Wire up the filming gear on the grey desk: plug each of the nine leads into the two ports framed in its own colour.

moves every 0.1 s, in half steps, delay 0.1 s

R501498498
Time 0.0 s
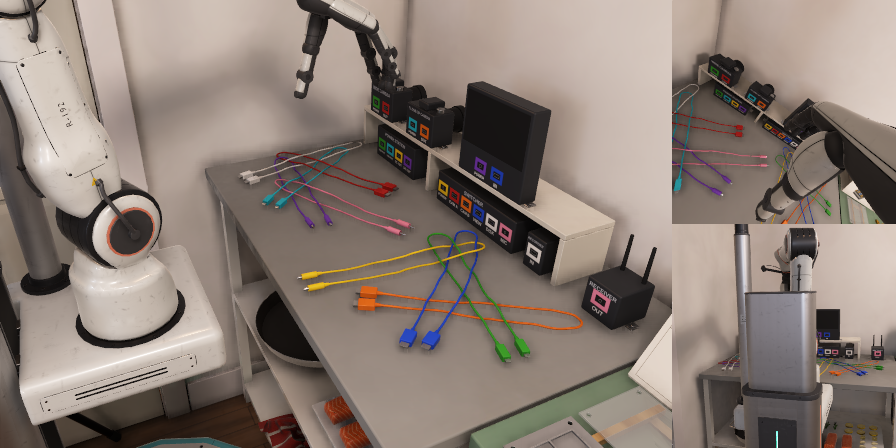C530 R502582521500600499591501542136t521485675i530648677m506649678r482650673l460647646e404518425

R501504498
R499518497e500518500
R499536497e500536500
R498548499e500544500
R500548500e500542500
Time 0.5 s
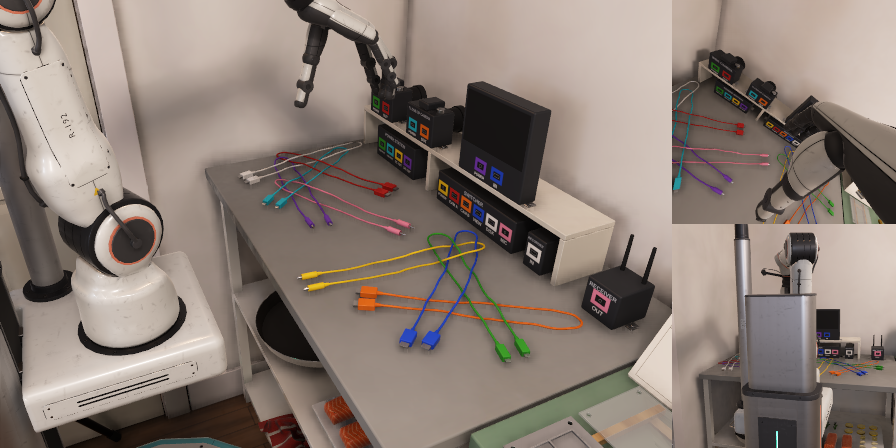C530 R501588521500600499591501542136t521485675i530648677m506649678r482650673l460647646e404522425

R501542498e500542500
R501532498e500542500
R499518497e500532500
hold
hold
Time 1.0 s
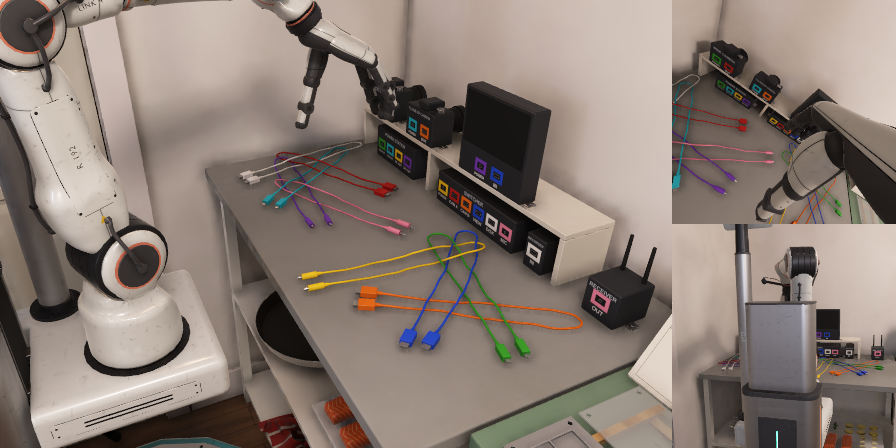C530 R501597521500600499591501542136t521485675i530648677m506649678r482650673l460647646e404533425

R501498498
hold
hold
B500506500
B500519500
B499535500
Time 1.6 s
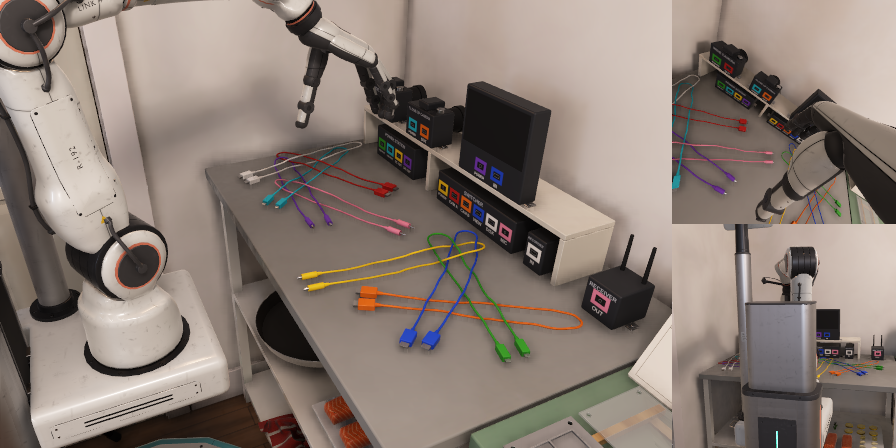C530 R501596521499600499591501542136t521485675i530648677m506649678r482650673l460647646e404533426

B499547500
B498553500
B499551501
B499542501
B499529500
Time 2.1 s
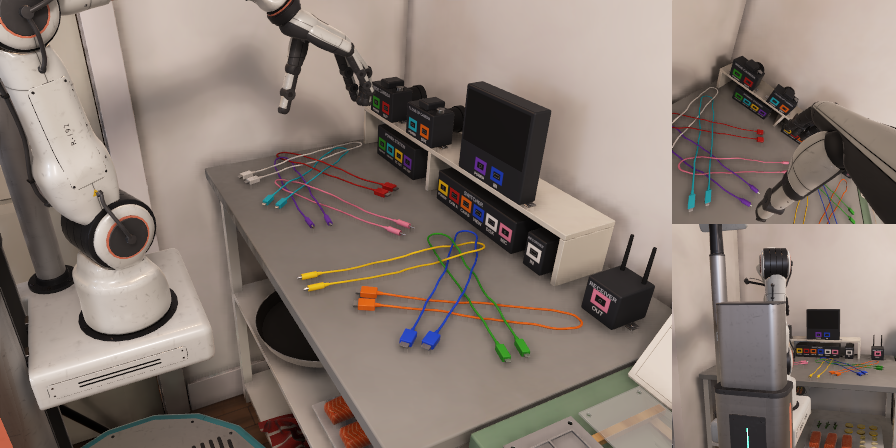C530 R490597543500600499591501542136t521484675i530648677m506649678r482650673l460647646e393533447

B499513500
hold
hold
hold
hold
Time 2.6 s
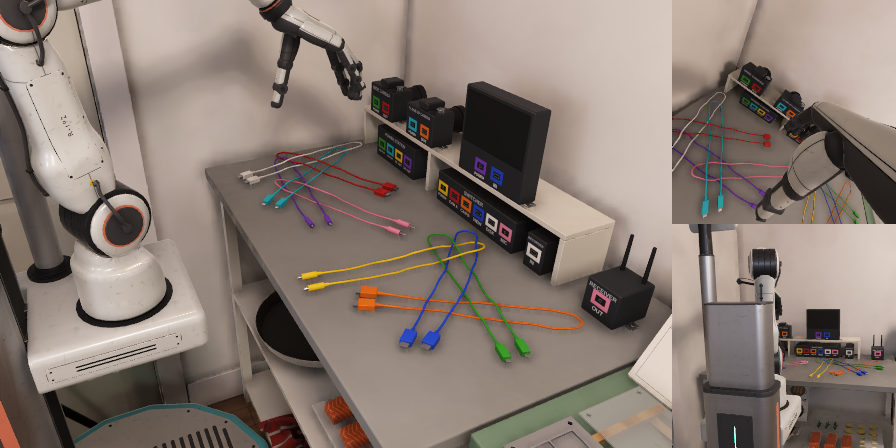C530 R487596549500600499591501542136t521484675i530648677m506649678r482650673l460647646e390533454

hold
hold
hold
Rm500499500
Ri498500500m500483501r500491501l500499501
Ri495500500m500438481r500454496l502475509
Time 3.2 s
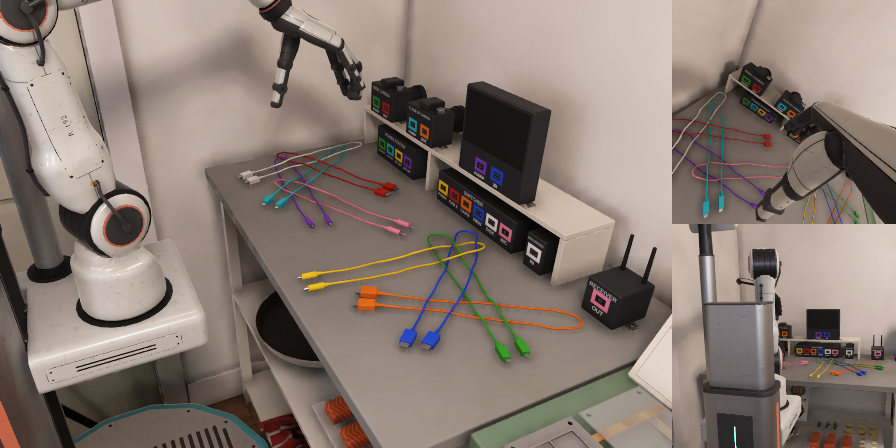C530 R487596550500600499591501542136t521485675i530648677m506648678r482650673l460647646e390533454

Ri493500499m502419447r502414462l507431500
Ri494500499m503437436r503423433l510412463
Rm503474453r503459429l507439435
Rr501491459l503478442
Rm501498491r501499486l500500472
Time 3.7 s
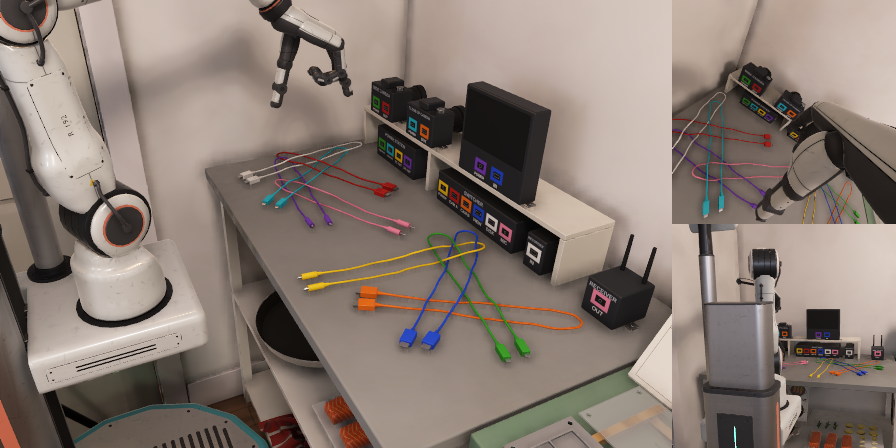C530 R487596550500600499591501542099t521484675i522648676m509562613r485558602l470554602e390533454

Rm500500494r500500497l501500495
Rr500500498l501500497
R503502499t500502501i500491502m500501498r500500498
R515520507500502500500t500507501i500485502l500501497
R528542517503508499500t500512501i500482501
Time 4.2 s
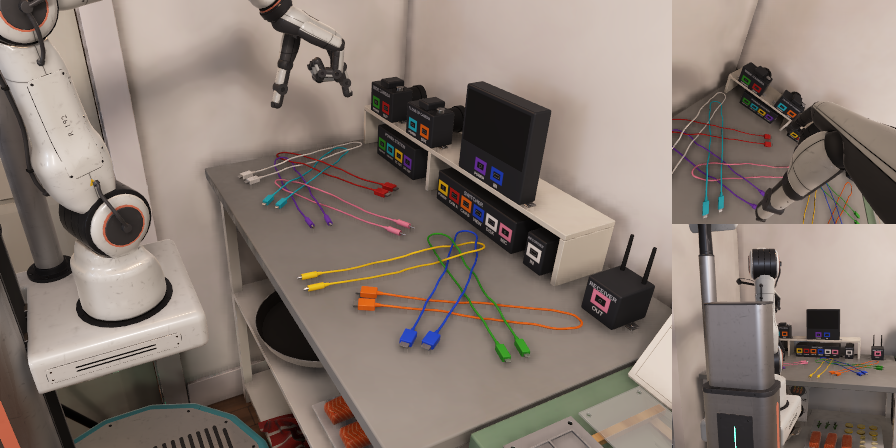C530 R487597550500600499591501542096t521485675i522643677m509562606r486557594l470555586e390533454

R538556524507522494500t500514501i500486500
R541562525509538491500i500488500
R537560525511546490500i500486500
R535552525512548488500t499502498i499486499
R532548521513550486500t499508499i499487492
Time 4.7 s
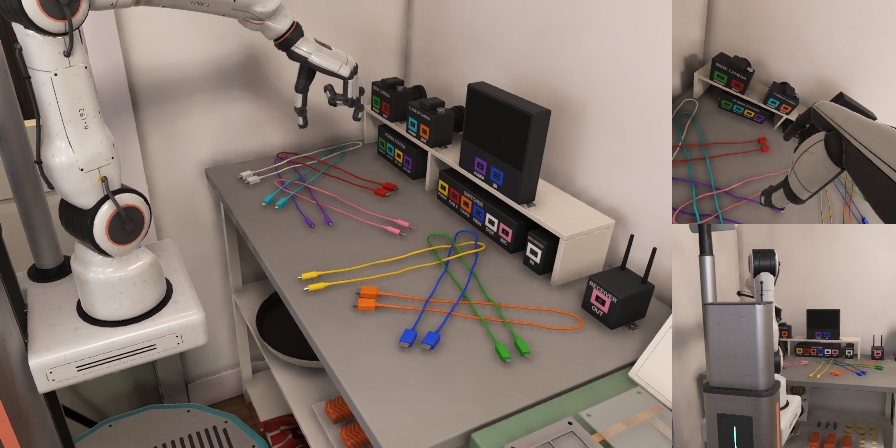C530 R498612557506600505599494514068t522500677i522618678m509562606r486557594l469556585e398532462

R528544519513552486500t500511500i501488483
R526540520513552486500t500512500i502489481
R524538520513552486500t500512500i502490487
R522538519513552486500t500511497i501490495
R521536516512552488500t500510492i500497499
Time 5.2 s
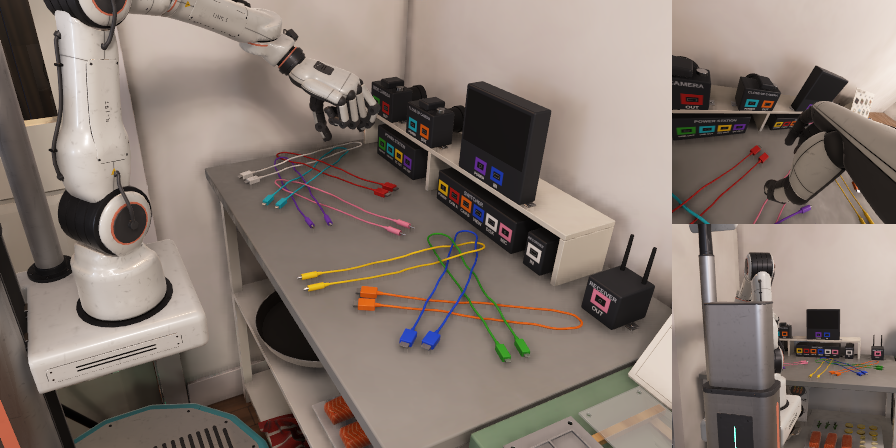C530 R506624563522597511592483465042t521517677i523598657m509562606r486557594l469556585e408533477

R521534516512552488500t501511484i500496500
R519532515512550488500t502511481i500498500
R517532516512550488500t502511486
R518532515511552490500t502510493
R518530515511552490500t499500503i501496498m500500499r500500499l501500499
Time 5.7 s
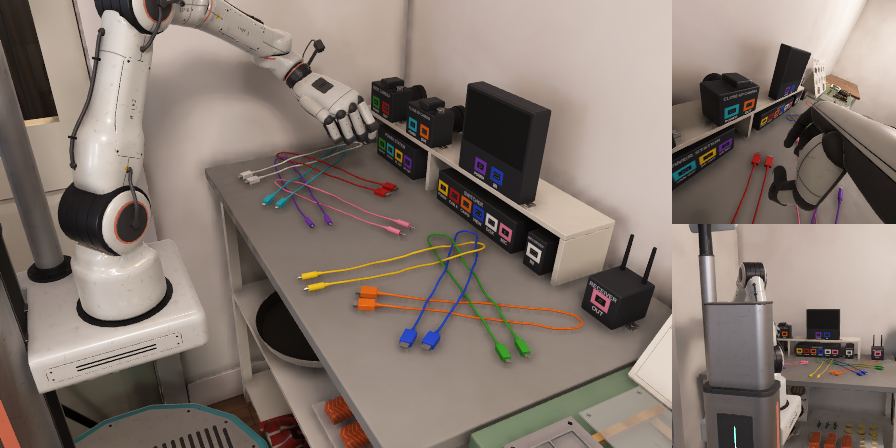C530 R512633568538592507562481424022t523535656i524593657m509562606r486557594l469556585e418540498

R519530515512552488500t500508501i503487494m500500496r500501497l501500497
R518528513512550488500t500498499i500501500m499500500r500501500l501500500
R517528510513550491500i499504502m500500501r500500501l500500501
R517528512514550489500t501500498
R518530513512550488500m500500501
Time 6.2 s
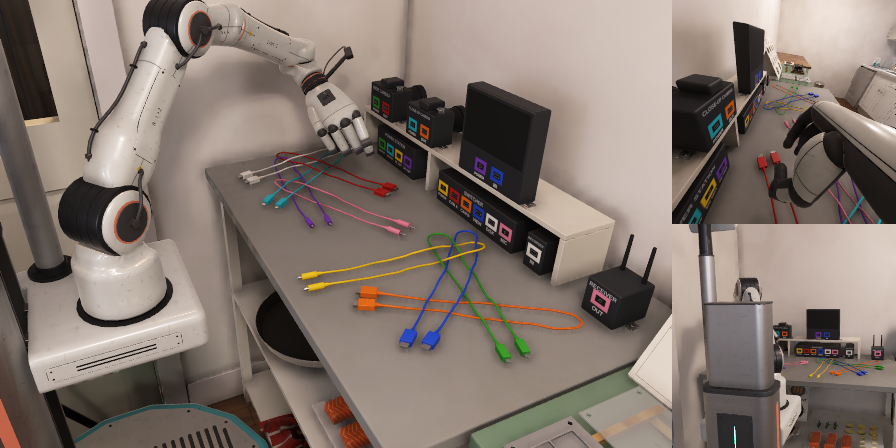C530 R518641571548587496515487402019t524537655i525592656m509562605r486557593l470556584e429554518

R517532510512548488500
R517534510514550489500
R517536506513542491500
R517540501510530493500
R512530497504516495500
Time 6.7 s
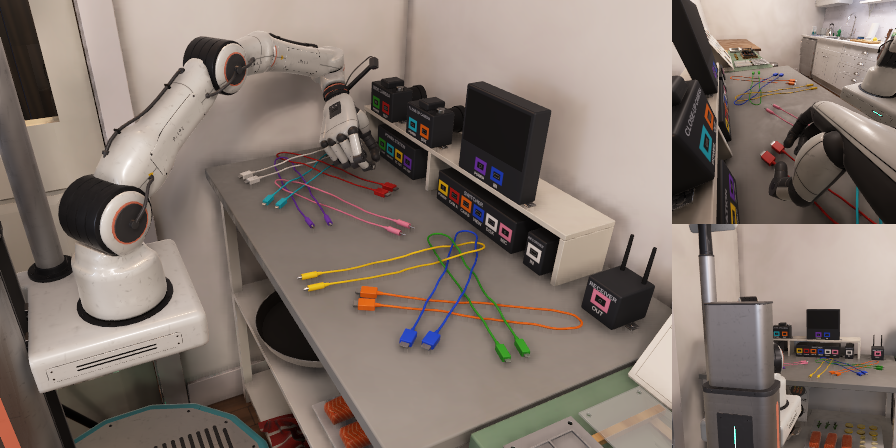C530 R523650573553583482470498404016t524540655i524593657m509562605r486557594l470556585e440575531

R506512496503506499500
hold
hold
hold
hold
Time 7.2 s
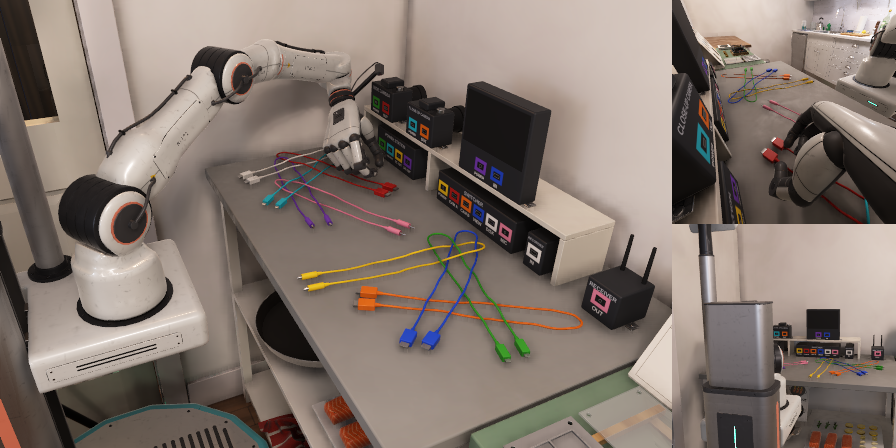C530 R524653573553583481466500406016t524540655i524593657m509562605r486557594l470556585e443580533

hold
R499496497
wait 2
Ri500499500
R499508497500496500500t500506500i501494500
R500520500500492500500t500511500i501489500
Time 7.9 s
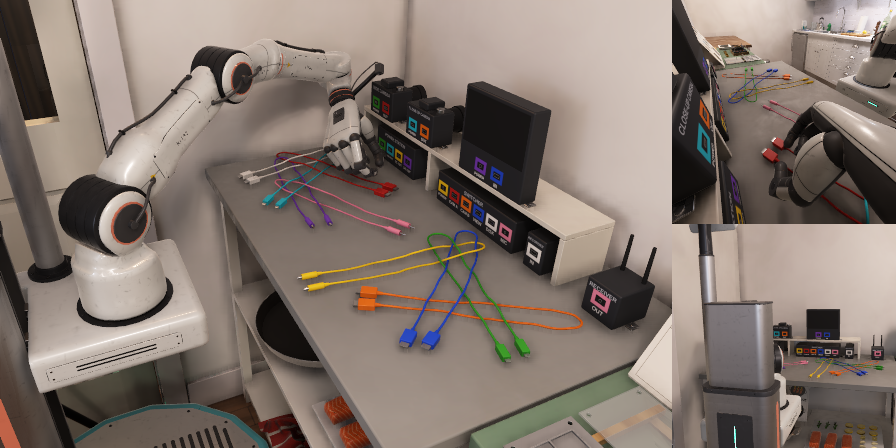C530 R524653573553583481466500406015t524540655i525592657m509562605r486557594l470556585e443580533

R500526500500492500500t501507498i501494497m500500499r500500499l501500499
R500526500t500498500i500499500m500500501r500500501l501500500
R500522500t500499500i500498500m500500501r500500501
R501520498500498500500m500500501r500500501
Rt500504500
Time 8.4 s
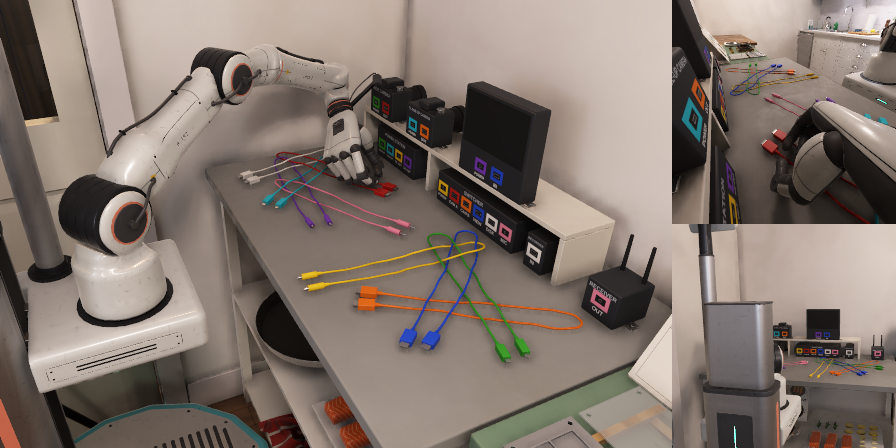C530 R524661574553583483470499405006t525546654i526585656m509562606r486557594l470556585e443581533

R497500497i500498499r500500499
Rt501513495i502488494m500500497r500501497l500500498
R499498497t500501500i500499500m500501500r500500499l500499500
Rt500498501i500502501r500500501l500500501
R502498495t499491503i498509503m500500502l500500501
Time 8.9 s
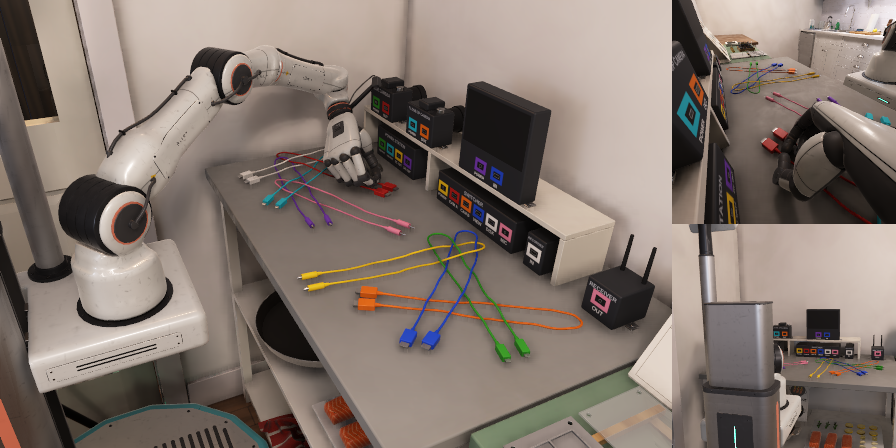C530 R524662574553583483471499404000t525554652i526578654m509562604r486557593l470555584e442581533

R505498494t499489501i498511501
Rt499488501i498513501
R502498496
R505498494t500495500i499507500
R510498487
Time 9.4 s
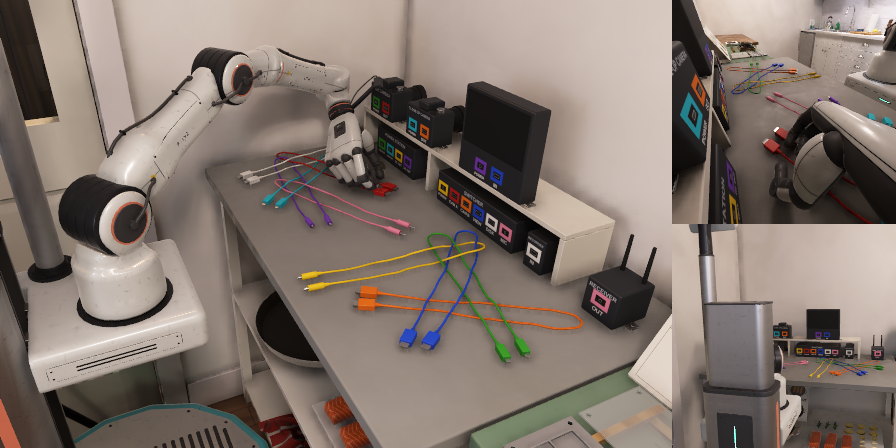C530 R525661573553583483471499404018t524538655i524594657m509562606r486557594l470555585e443581533

R513498486
R512498488i500502500
R512500488
R513500486
R510502487
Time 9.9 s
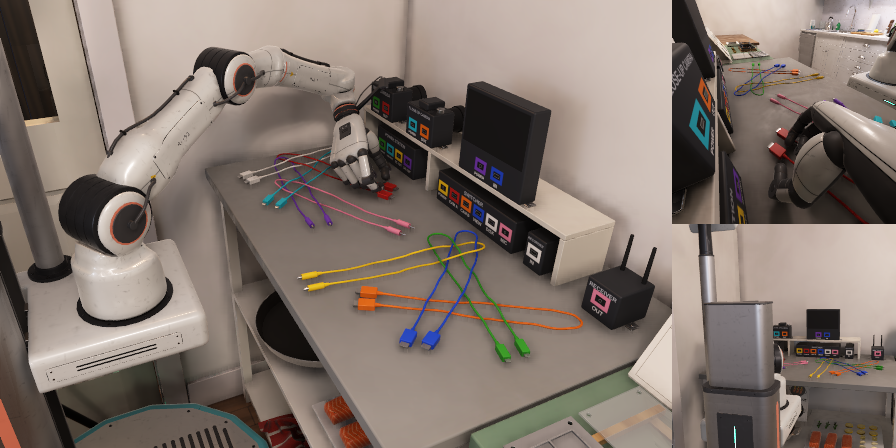C530 R528661570553583483471499404021t524537655i524597656m509562606r486557594l470555585e444580532

R509506491i499500501
hold
hold
Ri500501502
hold
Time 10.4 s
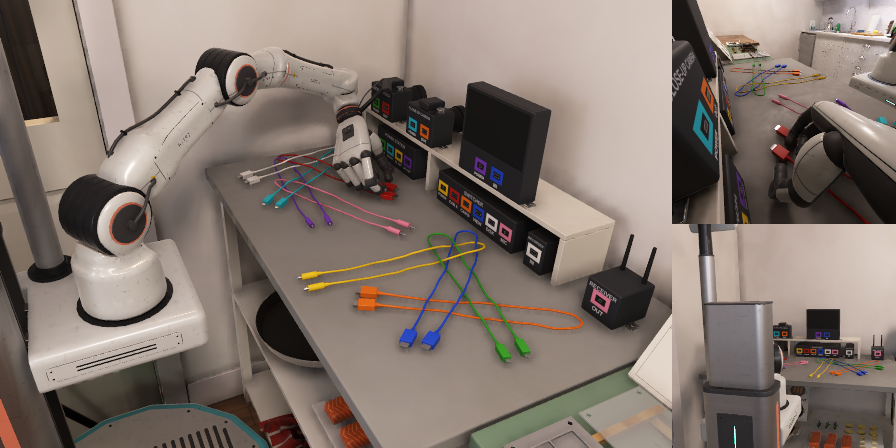C530 R530662569553583483471499404020t524537655i524596656m509562606r486557594l470555585e445581532

Ri500500501
hold
R501502498
R501506498
R501508498
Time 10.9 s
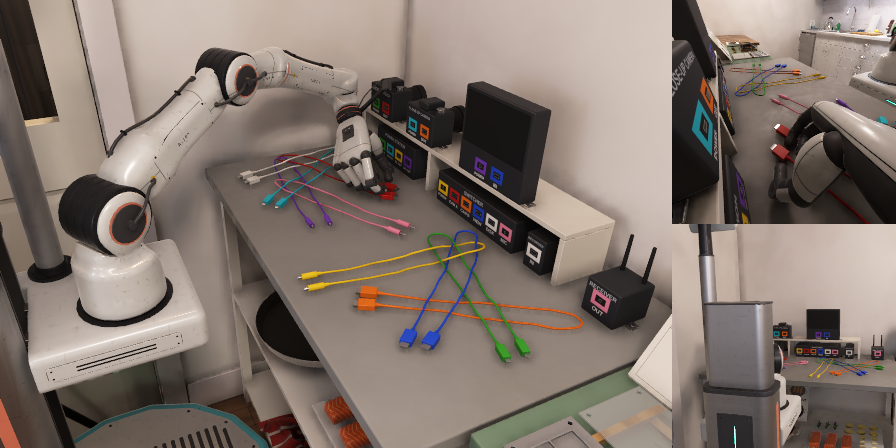C530 R530662569553583483471499404020t524537655i524596657m509562606r486557594l470555585e445581532

hold
hold
R501506498t500503500i500497500
Rt500505500i500495500
R501504498
Ri500495500
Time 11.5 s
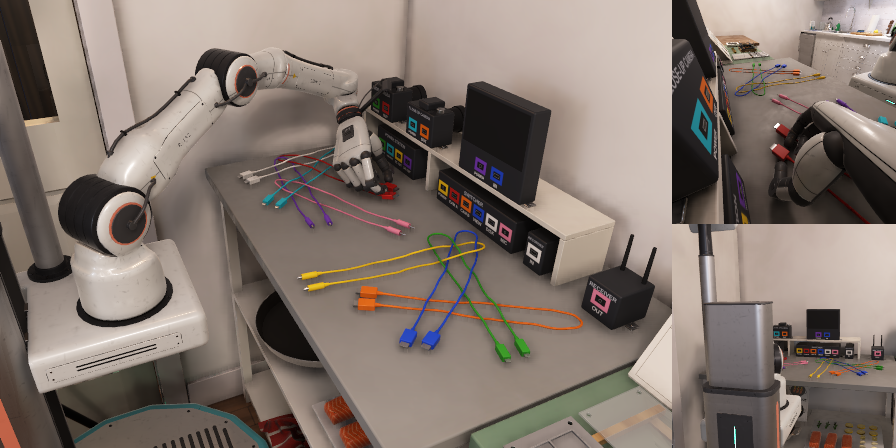C530 R530662569553583483471499404016t524540654i524593656m509561606r486557594l470555585e445581532

Ri501495500
Rt500502500
Rt500502500i501495500
Rt500503500i500496500
Rt500503500i500496500
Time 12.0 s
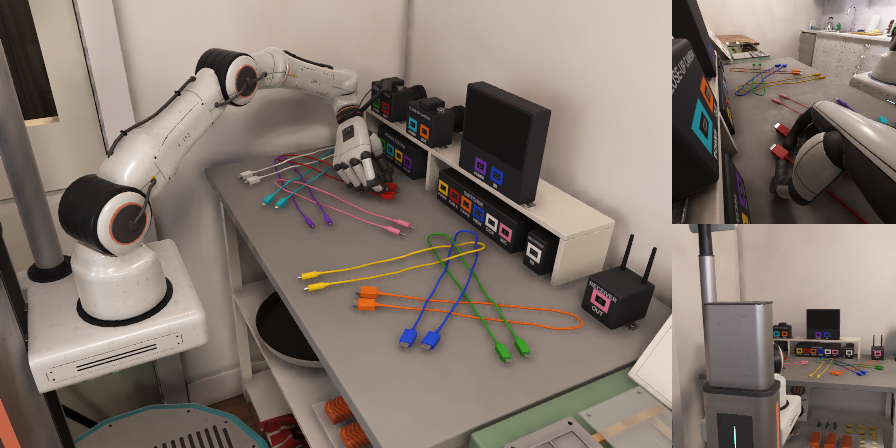C530 R530662569553583483471499404009t525543654i525587656m509561606r486557594l470555585e445581532

Rt500501500i500499500
R499500497t501509497i502491496m500500497r500500497l501500498
Rt501518492i503483491m500499495r500500496l501501496
R499498497t502522490i504479489r500500496
R498496499m500500495r500500496l501501496
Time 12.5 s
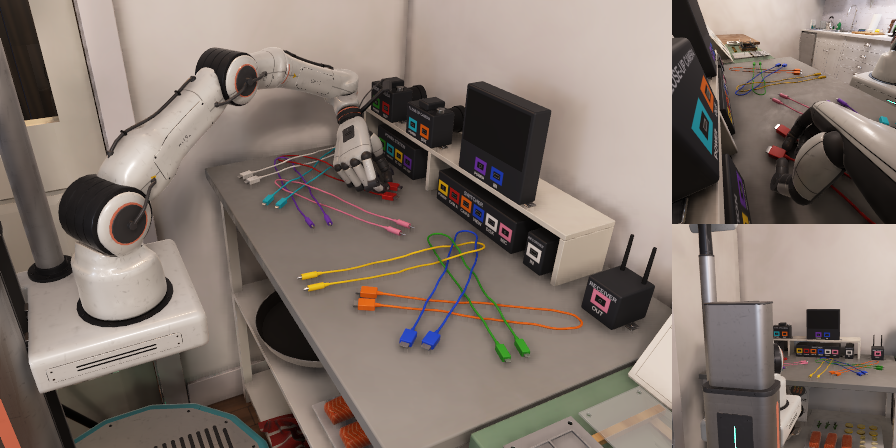C530 R530663569553583483471499404004t525546654i526583655m509561602r486557591l470556582e445581531

Rt502518492i502483491m500500495r500500496l501501496
R499494497t502513495i496487493r500500496
R499492497t502509497i495491496m500500496r500501496l500501497
R499486497m500500496r500501496l500501497
R499478497m500500496r499501496l500501497
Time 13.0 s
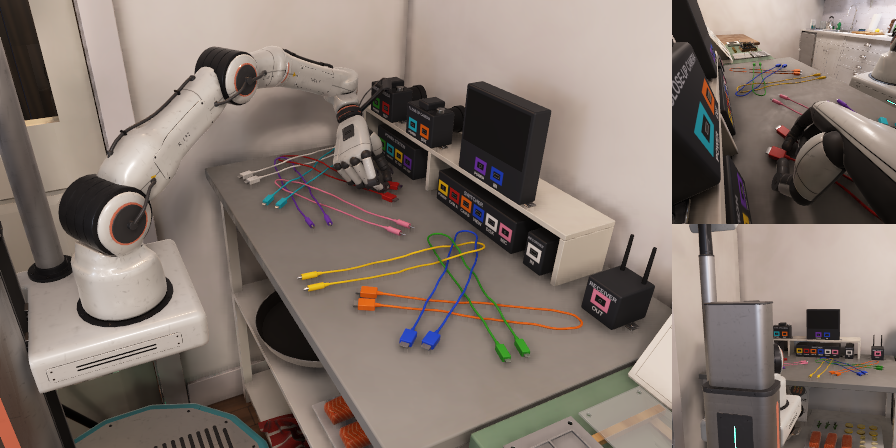C530 R530662569553583483471499404004t523547654i525583656m509561595r486557585l470558577e445580531

R499470497i502490495m500501496r499501496l500501497
R499464497
R499466497m500502498r500502498l500501498
R499480497
Rm500502498r500502499
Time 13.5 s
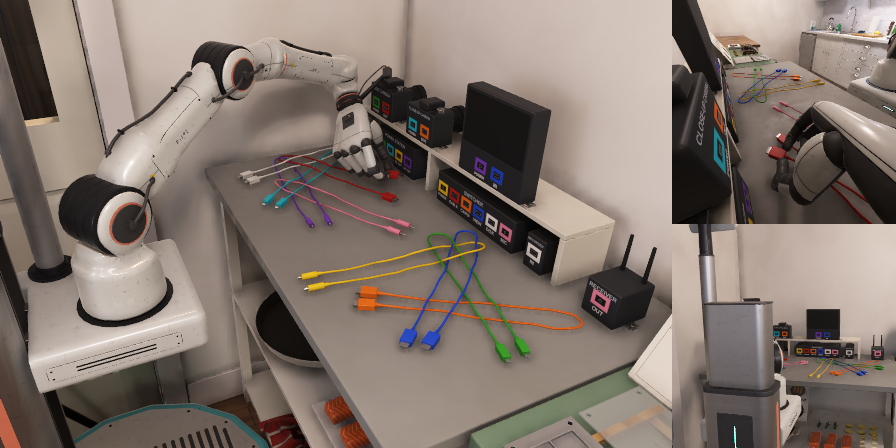C530 R530654569553583484471500404004t524547654i526583657m509563590r486559580l469559573e444577530

hold
hold
R497474488501494498500t502511495i502488494r499501499
R494452473500486500500t502514494i502486493
R492444455500478500500t502516493i503485492
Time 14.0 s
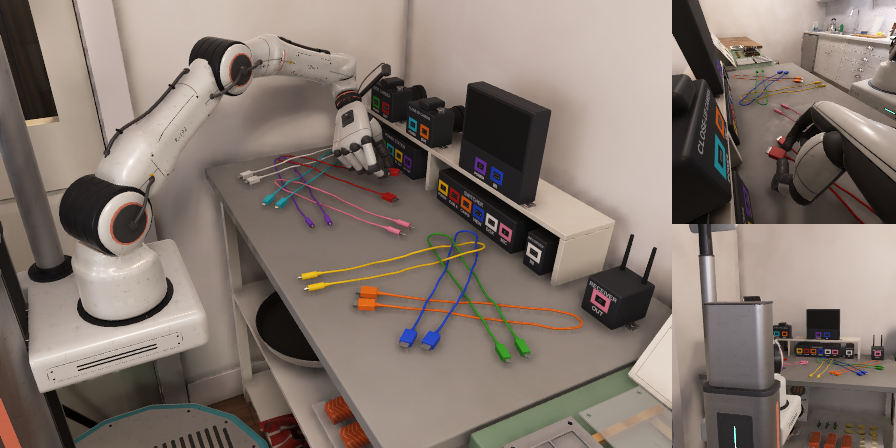C530 R530651568555583485474500403005t524547654i525583656m509564589r486561580l469560572e443575529

R493456438500474500500t503520491i504481490
R496468430499470502500t504523489i505478487
R500478423499466502500t504526487i505475485
R506490419499466502500t504529485i505473483
R511500422499466502500t504530483i506472481
